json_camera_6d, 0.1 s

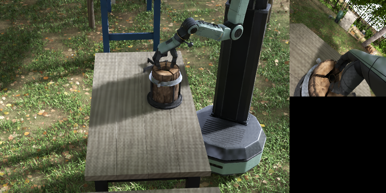R 114 -175 2239, -3 79 61, -100 3 -9, 53, tips 20 18 148, 31 90 150, 8 90 150, -13 50 73. Base. Camera 1412, 0 -81 -59
{"arm": {"position": [0.114, -0.175, 2.239], "rotation": [0.090, 0.607, -0.790, -0.996, 0.031, -0.089], "gripper": 0.053, "thumb": [0.020, 0.018, 0.148], "index": [0.031, 0.090, 0.150], "middle": [0.008, 0.090, 0.150], "ring": [-0.013, 0.050, 0.073]}, "base": [0.000, 0.000, 0.000]}

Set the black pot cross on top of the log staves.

{"arm": {"position": [0.114, -0.175, 2.239], "rotation": [0.091, 0.607, -0.789, -0.995, 0.032, -0.090], "gripper": 0.071, "thumb": [0.020, 0.008, 0.148], "index": [0.031, 0.101, 0.150], "middle": [0.008, 0.101, 0.150], "ring": [-0.013, 0.049, 0.078]}, "base": [0.000, 0.000, -0.001]}
